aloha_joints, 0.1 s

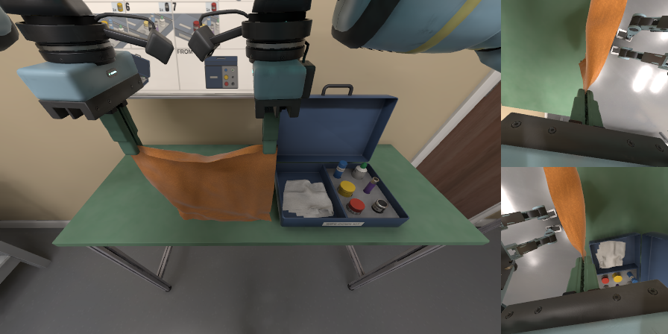R joints 146 16 -82 93 116 -104 -9, 438 -31 296, -2 -3 -100, 100 1 -2, 2. L joints 150 42 -88 107 118 -106 -21, 437 192 294, -2 4 -100, -100 1 2, 2. Torso joints 342. Base. Head 0 44. Camera 218 -1 457, 72 0 -69, 0 -100 0
[2.626, 0.728, -1.530, 1.862, 2.055, -1.853, -0.374, 0.02, 2.555, 0.277, -1.436, 1.626, 2.024, -1.816, -0.150, 0.02, 0.342, 0.000, 0.000, 0.000, 0.001, 0.768]

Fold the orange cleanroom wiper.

[2.625, 0.729, -1.530, 1.860, 2.054, -1.852, -0.377, 0.03, 2.555, 0.273, -1.437, 1.623, 2.024, -1.817, -0.151, 0.03, 0.342, 0.000, -0.004, 0.000, 0.001, 0.767]
